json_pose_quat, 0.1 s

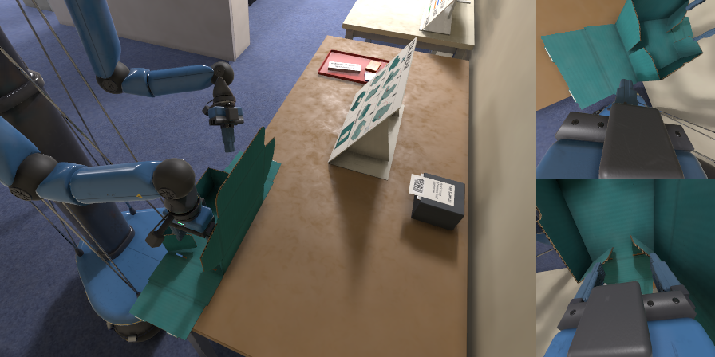R 504 -107 887, 2 1 -100, 100 2 2, 82. L 423 206 882, 38 -62 -68, -54 -75 38, 0. Base. Camera 811 -391 1547, -26 60 -75, 92 40 0
{"right": {"position": [0.504, -0.107, 0.887], "rotation": [0.001, 0.698, 0.716, 0.011], "gripper": 0.082}, "left": {"position": [0.423, 0.206, 0.882], "rotation": [0.282, 0.892, -0.214, 0.280], "gripper": 0.000}, "base": [0.000, 0.000, 0.000]}

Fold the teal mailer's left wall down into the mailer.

{"right": {"position": [0.499, -0.110, 0.870], "rotation": [-0.001, 0.696, 0.718, 0.001], "gripper": 0.083}, "left": {"position": [0.409, 0.223, 0.858], "rotation": [0.342, 0.868, -0.135, 0.333]}}
